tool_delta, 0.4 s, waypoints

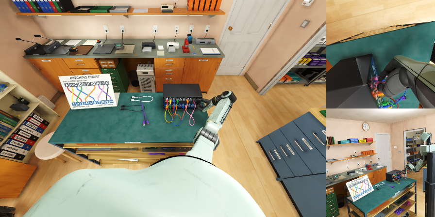R 275 682 610, -69 25 68, 0 94 -35, 0, tips 16 50 146, 22 73 150, 8 54 76, -14 52 67. Base. Head 30 52. Camera 1677, 0 79 62, 100 0 0

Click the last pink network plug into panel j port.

R504498508499501500500t510526489i505466486m500500500r500500500 B500500500 E500500
